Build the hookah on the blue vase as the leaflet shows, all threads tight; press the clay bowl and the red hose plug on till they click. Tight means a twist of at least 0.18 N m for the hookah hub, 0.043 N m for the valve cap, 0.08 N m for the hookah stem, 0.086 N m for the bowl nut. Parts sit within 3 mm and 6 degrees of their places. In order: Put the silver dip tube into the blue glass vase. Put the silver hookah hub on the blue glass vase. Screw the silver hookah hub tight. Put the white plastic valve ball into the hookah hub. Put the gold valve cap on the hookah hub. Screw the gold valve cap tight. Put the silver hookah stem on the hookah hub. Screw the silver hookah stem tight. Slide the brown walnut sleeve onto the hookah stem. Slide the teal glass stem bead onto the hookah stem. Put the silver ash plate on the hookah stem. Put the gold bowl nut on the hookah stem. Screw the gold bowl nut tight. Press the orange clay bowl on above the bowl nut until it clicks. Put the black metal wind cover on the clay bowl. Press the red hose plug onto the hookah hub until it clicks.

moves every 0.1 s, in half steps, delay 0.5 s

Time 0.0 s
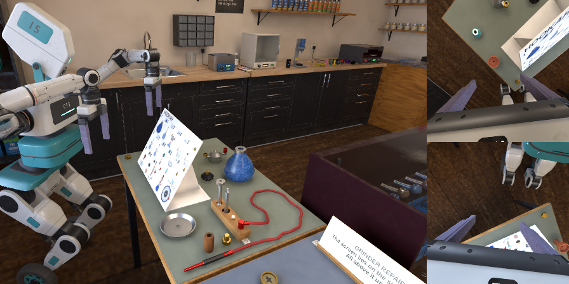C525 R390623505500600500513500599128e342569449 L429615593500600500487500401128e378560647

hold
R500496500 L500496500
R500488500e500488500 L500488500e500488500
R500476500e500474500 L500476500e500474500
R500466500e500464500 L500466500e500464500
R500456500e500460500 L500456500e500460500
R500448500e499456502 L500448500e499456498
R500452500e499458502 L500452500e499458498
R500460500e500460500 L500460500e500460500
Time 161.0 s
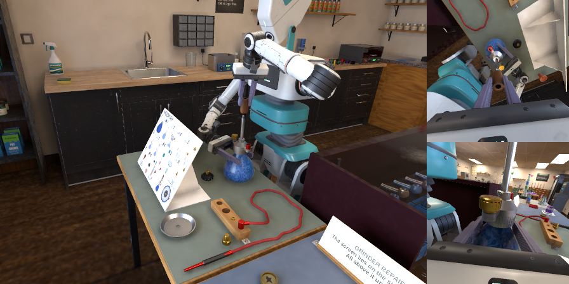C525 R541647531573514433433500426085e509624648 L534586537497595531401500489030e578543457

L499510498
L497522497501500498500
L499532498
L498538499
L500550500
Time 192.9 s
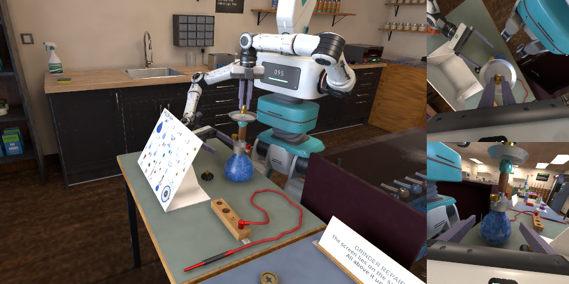C525 R518643551573515434433500426128e483590655 L534590537500600500600500508017e590523487

R537506467501502498500
R547508456
R556512448
R559512445
R553510451
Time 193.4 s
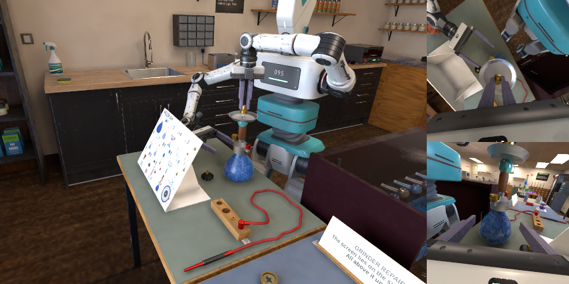C525 R519644550573515434433500426128e483590655 L534590537500600500600500509017e591523487

R543508461
R532506472
R520504481e500504481
R509502490
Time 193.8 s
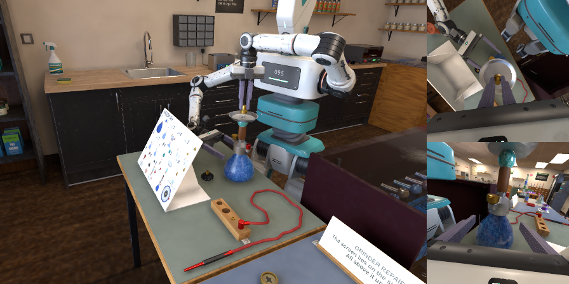C525 R529645541573515433433500426128e483594649 L534590537500600500600500509017e591523487

hold
hold
R499500502500500500460
R500500500500500500460
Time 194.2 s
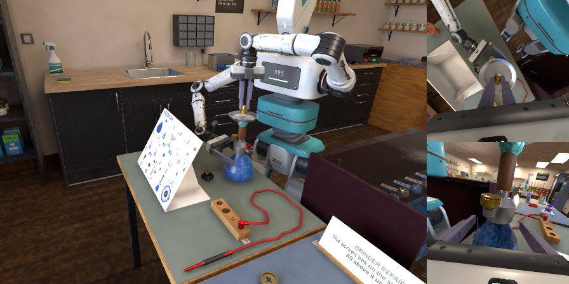C525 R539647532573515433432500426128e484599642 L534590537500600500600500509017e591523487

R500500500500500500460
hold
hold
R500500500500500500472
hold
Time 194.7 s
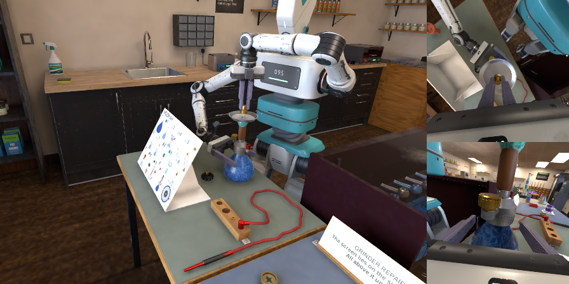C525 R540648531573515433432500426128e483599640 L534590537500600500600500509017e591523487

hold
hold
L500500500
hold
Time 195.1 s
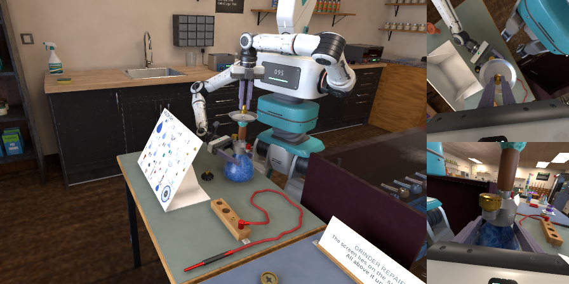C525 R540647531573515433433500426090e483599640 L534590537500600500600500509017e591523487

hold
L498500499500490500500
L498502499500476500500
L499502498501460498500
L499504498501452498500
L499508498500460500500
L499512498500472500500
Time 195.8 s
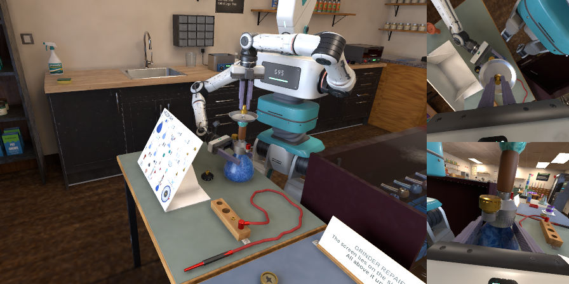C525 R541647531573514433433500426086e483599640 L534590537500600500600500509017e591523487

L499518498500484500500
L500520500
L500512500
L500504500
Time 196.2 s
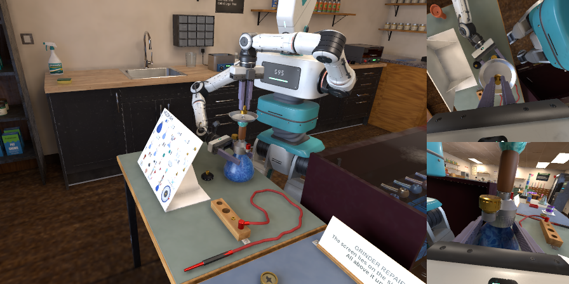C525 R541647531573514433433500426086e483599640 L534591537500600500593500536017e591521488

hold
hold
L501504498501546498500
L501504498501592498500
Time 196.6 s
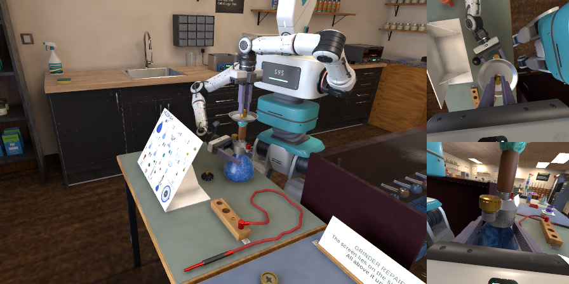C525 R541647531573514433433500426086e483599640 L534595537500600500588500548017e591521488

L501504498502608501500
L501504498500608500500
L498504499501608498500
L499504498501608498500
L501504498500608500500
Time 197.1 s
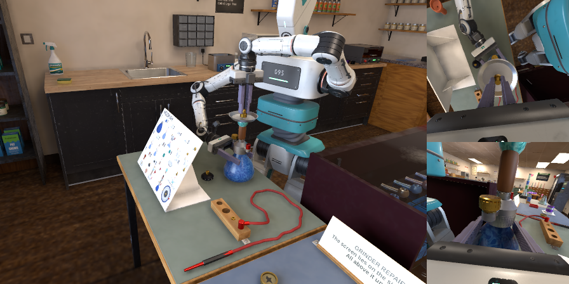C525 R541647531573514433433500426086e483599640 L534595537500600500596500527017e590522488

L499504498500610500500
L499504498501610498500
L499504498500608500500
L499504498500608500500
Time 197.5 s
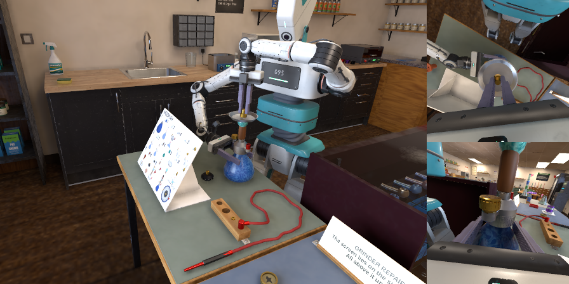C525 R541647531573514433433500426086e483599640 L534595537500600500586500449017e588529485

L498504499501608498500
L498504499500608500500
L498504499502610501500
L498504499501610498500e494520498
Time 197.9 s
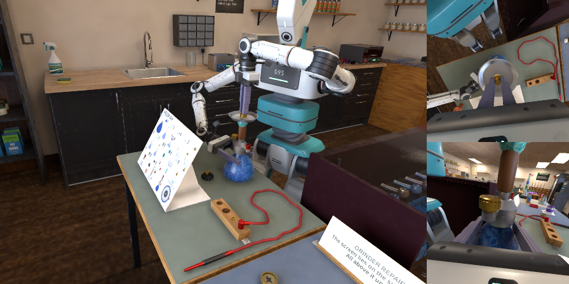C525 R541647531573514433433500426086e483599640 L534595537500600500521500402017e586535483

L498504499500608500500e502496501
L498504499502608501500e504494499
L498504499501610498500
L498504499501610498500e500498500
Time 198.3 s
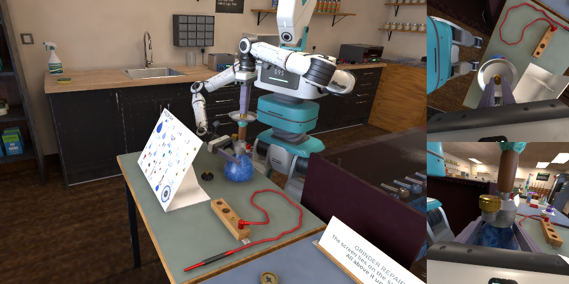C525 R541647531573514433433500426086e483599640 L534595537500600500444500417017e585540483

L498502499502608501500
L498502499500608500500e498506499
L498502499501608498500e499496502
L500502500501608498500e502494501
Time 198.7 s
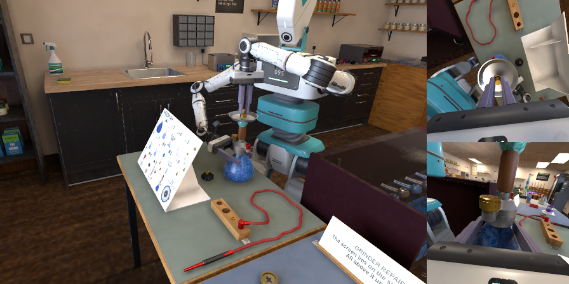C525 R541647531573514433433500426086e483599640 L534595537500600500401500484017e585541483

L500500500500608500500
L500498500500608500500e499496502
L500498500501606498500e501490502
L500496500500606500500
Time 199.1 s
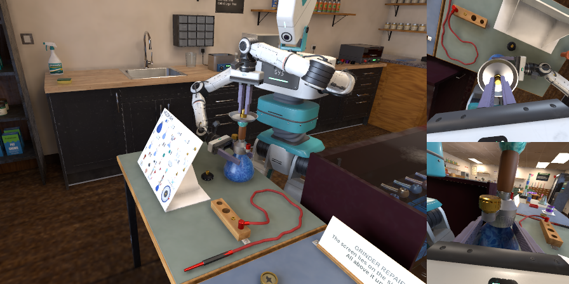C525 R541647531573514433433500426086e483599640 L534595537500600500421500561017e584542483

L500496500500600500500
L500496500501562498500
hold
L500496500500504500500
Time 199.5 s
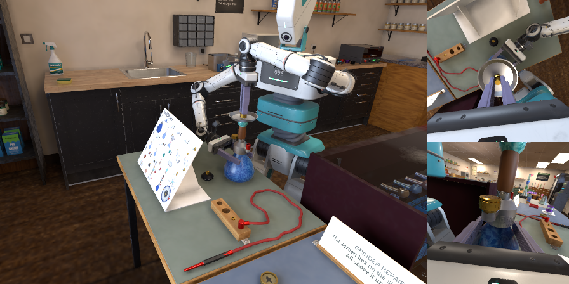C525 R541647531573514433433500426086e483599640 L534595537500600500491500600017e584541483

L500496500500500500500
L500498500500498500511
hold
hold
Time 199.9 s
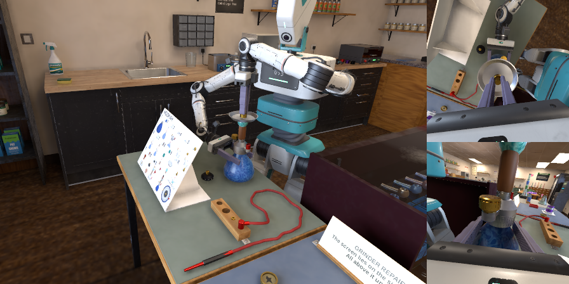C525 R541647531573514433433500426086e483599640 L534595537501600500547500588017e584544483

hold
L499500498501494498500
L498502499501456498500
L500504500500416500500
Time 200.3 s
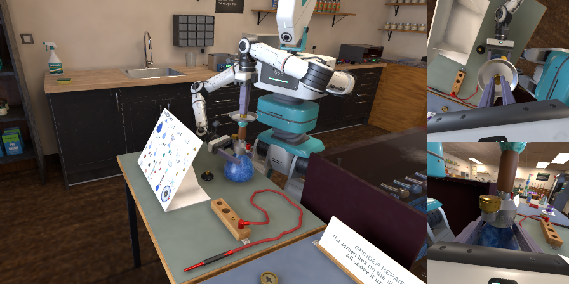C525 R541647531573514433433500426086e483599640 L534595537500600500547500588017e584544483

L500502500500398500500e508476500
L500500500500396500500
L498500499500396500500
L500502500500396500500
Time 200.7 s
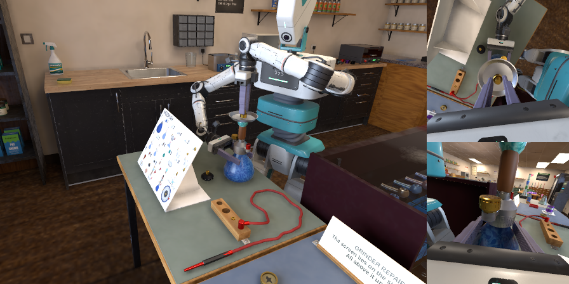C525 R541647531573514433433500426086e483599640 L534594537501600500541500591028e583543483

L500500500500394500500e509474505
L500500500500394500500
L499500498500396500500
L499500498500396500500
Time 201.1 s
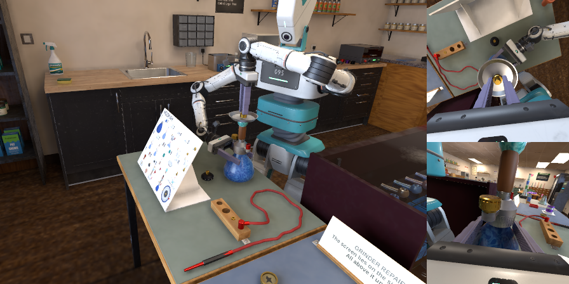C525 R541647531573514433433500426086e483599640 L534595537501600500467500594028e585539483

L498500499500394500500e510472507
L500500500500394500500
L500500500500396500500
L500500500500396500500
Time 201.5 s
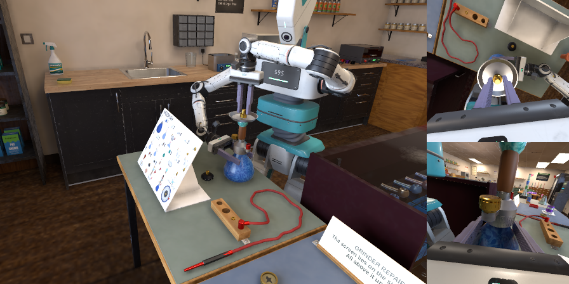C525 R541647531573514433433500426086e483599640 L534595537500600500409500542028e587534484

L498500499500396500500e510468514
L500500500500396500500
L500500500500394500500
L500502500500394500500
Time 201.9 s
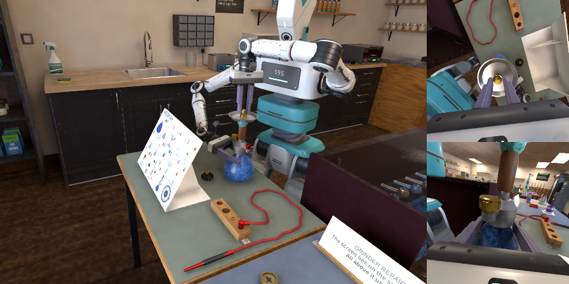C525 R541647531573514433433500426086e483599640 L534595537500600500407500464028e589528485

L498500499500396500500e511466520
L498500499500396500500
L498500499498396499500
L500500500498396499500
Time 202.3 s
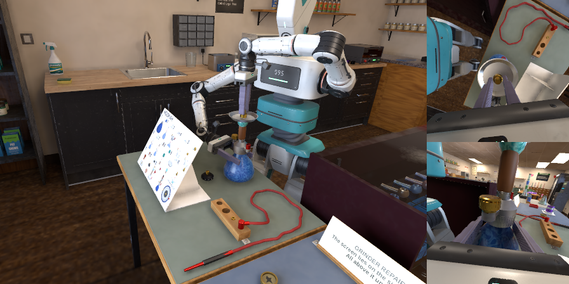C525 R541647531573514433433500426086e483599640 L534595537500600500461500408028e591522488

L501500498500396500500
L501500498500396500500e512464531
L500500500500394500500
L498500499500394500500
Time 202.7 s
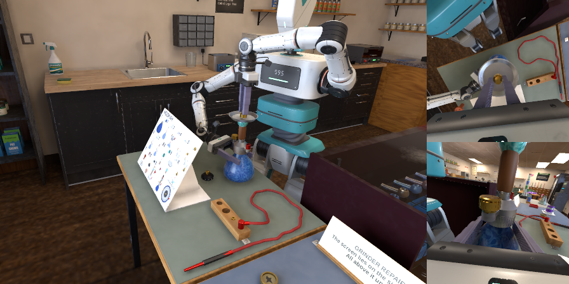C525 R541647531573514433433500426086e483599640 L534595537500600500539500408028e593515492

L500502500500396500500
L498500499498404499472
L500500500498440499500
hold
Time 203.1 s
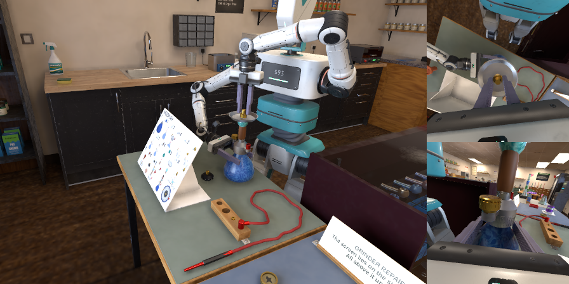C525 R540647531573514433433500426086e483599640 L534595537500600500593500464028e595508498

L501500498500498500500
hold
hold
L498500499500508500500
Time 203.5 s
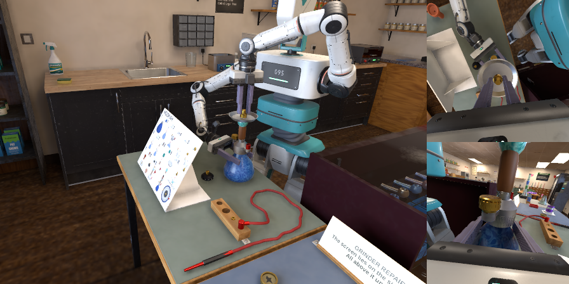C525 R540647531573514433433500426086e483599640 L534595537500600500593500536028e597501506

L498500499500546500500
L498500499500586500500
L499500498502604501500
L498500499502606501500
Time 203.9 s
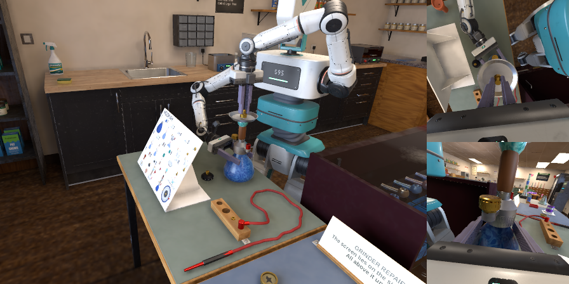C525 R540647531573514433433500426086e483599640 L534595537500600500592500539017e597500507

L498500499500606500500
L498500499500606500500e492530472
L498500499502606499500
L498500499500608500500
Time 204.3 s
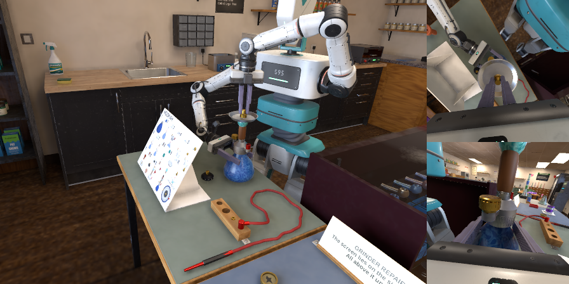C525 R540647531573514433433500426086e483599640 L534595537500600500600500496017e596503503

L498500499500608500500
L498500499502606501500
L498500499502606501500e491530483
L498500501500608500500
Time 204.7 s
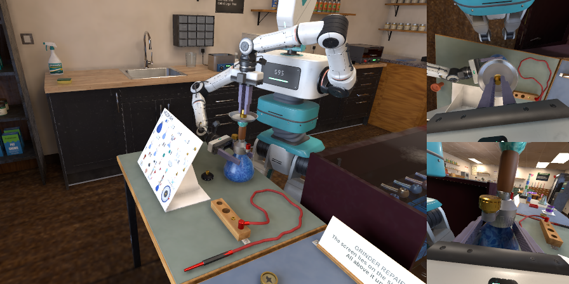C525 R540647531573514433433500426086e483599640 L534595537500600500566500425017e594511495

L498500501500608500500
L498500501502606499500
L498500501502606499500e491528489
L498500501500608500500
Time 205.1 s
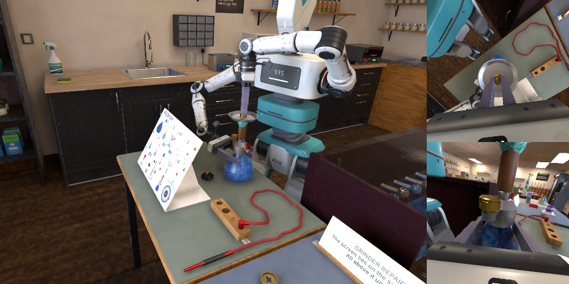C525 R540647531573514433433500426086e483599640 L534595537500600500490500401017e592519490

L499500502500608500500
L499500502502606499500
L499500502502608499500
L499500502501608498500e490520497
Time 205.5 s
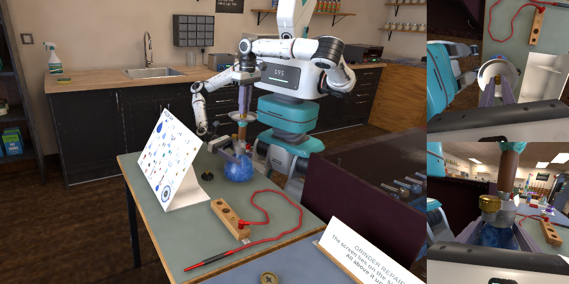C525 R540647531573514433433500426086e483599640 L534595536500600500421500439017e590526486

L499500502501608498500
L499500502501608498500
L499500502501606498500
L499500502501606498500
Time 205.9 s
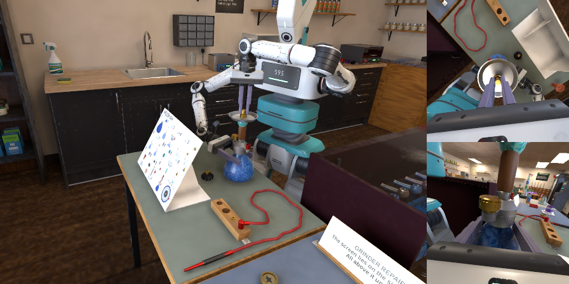C525 R540647531573514433433500426086e483599640 L534595536500600500401500516017e588532484

L500500500501608498500e494518498
L500500500500608500500
L500500500500608500500
L500500500501600498500
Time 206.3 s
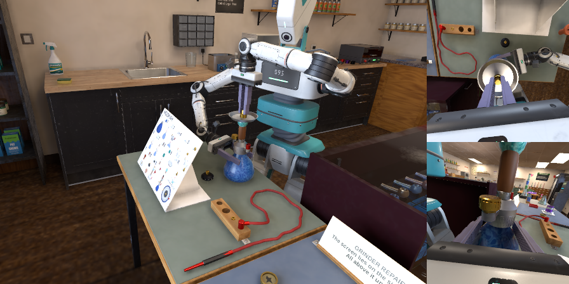C525 R540647531573514433433500426086e483599640 L534595537500600500445500583017e586537483

L500500500501562498500
hold
hold
L500500500500500500500
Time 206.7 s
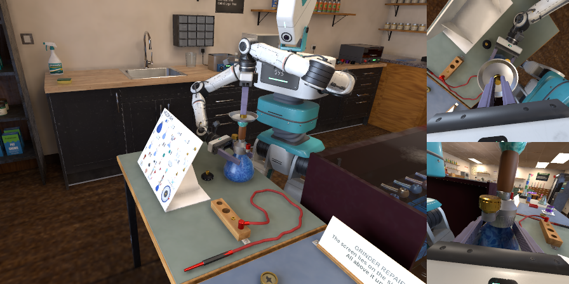C525 R540647531573514433433500426086e483599640 L534595537500600500523500597017e584542483

hold
hold
L500500500500500500511
hold
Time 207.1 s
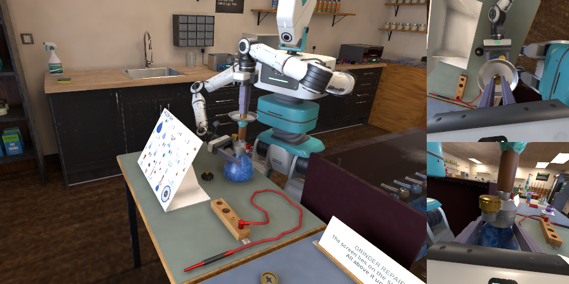C525 R540647531573514433433500426086e483599640 L534595537500600500557500582017e583545483

hold
hold
L498500499501492498500
L498500499501454498500
L500500500500414500500e506482500
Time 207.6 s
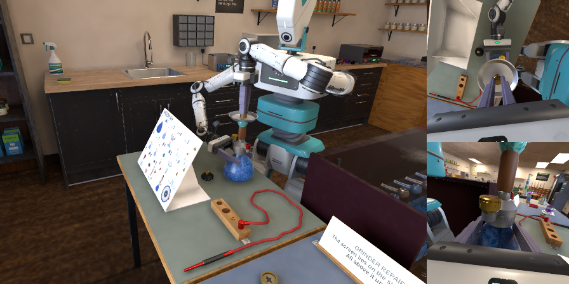C525 R540647531573514433433500426086e483599640 L534595537500600500557500582017e583545483

L501500498499396502500
L498500499500394500500
L498502499500394500500e508476502
L498502499500394500500
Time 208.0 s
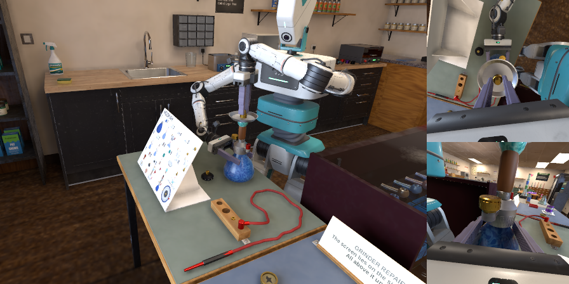C525 R540647531573514433433500426086e483599640 L534595537501600500551500586028e583545483

L500500500500392500500
L500500500500392500500
L500500500500394500500e511470505
L500500500500394500500
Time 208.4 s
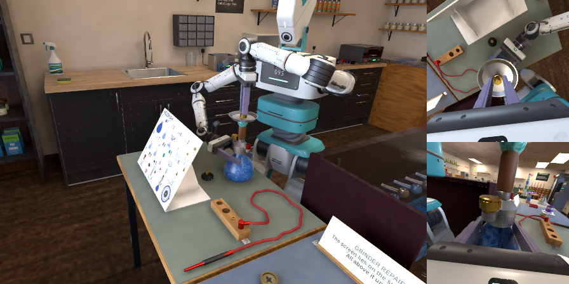C525 R540647531573514433433500426086e483599640 L534595537501600500477500597028e584541483

L498500499500392500500
L498500499500392500500
L500500500500394500500
L500500500500394500500e512470510
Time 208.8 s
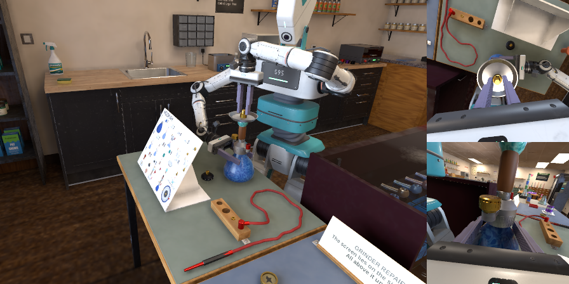C525 R540647531573514433433500426086e483599640 L534595537500600500413500549028e586536484

L500500500500392500500
L499500498500392500500
L499500498500394500500
L500500500500394500500
